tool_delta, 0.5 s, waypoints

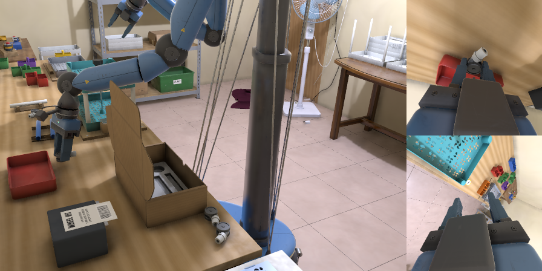R -352 281 1658, -58 76 29, -79 -62 5, 60. L -430 568 1071, -18 97 -18, 69 0 -72, 33. Base. Camera 617, 1 42 91, 100 -2 0

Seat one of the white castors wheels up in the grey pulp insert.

R500500500 L525506489486494424491 B500500500
